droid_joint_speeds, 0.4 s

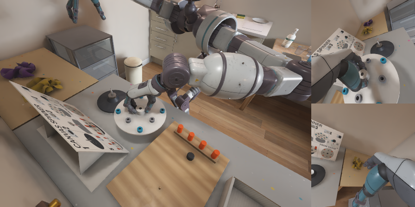R joints 147 42 -81 106 78 -92 63, 748 -105 1160, 0 0 -100, 100 0 0, 119, tips 21 -14 152, 30 130 154, 6 130 155. L joints -33 100 75 110 99 -57 -6, 695 404 939, 0 0 -100, -82 57 0, 29, tips 21 -35 153, 34 -84 154, 9 -83 154. Torso joints 287. Camera 861 782 1405, -37 -58 -72, -87 48 6

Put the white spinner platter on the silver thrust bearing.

[0.00, 0.00, 0.00, 0.00, 0.00, 0.00, 0.00, 0.00, 0.000, 0.000, 0.000, 0.000, 0.000, 0.000, 0.000, 0.000, 0.000, -0.11, 0.35, 0.07, 0.11, -0.26, 0.09, 0.54, 0.88, 0.000, 0.000, 0.000, 0.000, 0.000, 0.000, 0.000, 0.000, 0.000, 0.001]
